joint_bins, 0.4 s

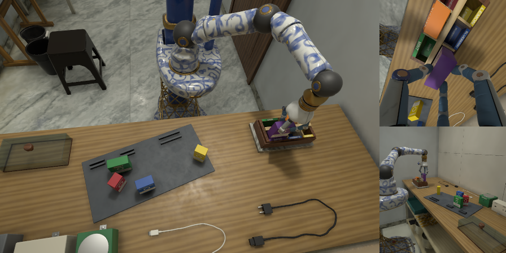R joints 110 -62 106 68 60 88 6, 509 346 944, -2 2 -100, 100 1 -2, 38, tips 0 -30 147, 22 14 145, -21 14 146. Torso joints 483. Base. Camera 842 -129 1610, -49 12 -87, 14 99 6

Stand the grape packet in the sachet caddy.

127 126 129 131 129 125 127 42 128 128 128 128 128 128 128 128 128 128 128 128 128
